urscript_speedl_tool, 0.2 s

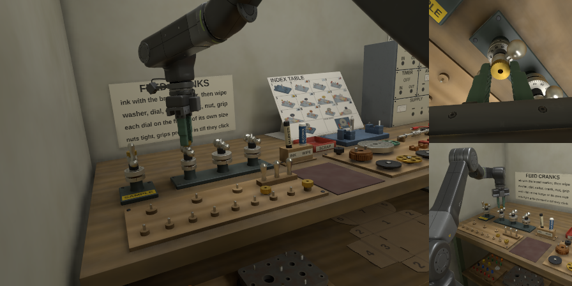R -88 148 706, 0 100 0, 25 0 97, 24. Camera 1129, -2 22 97, 100 8 0

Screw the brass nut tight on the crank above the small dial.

speedl(in_tool([0.000, -0.002, 0.000, 0.00, 0.00, 2.12]), a=5)
rq_move(222)
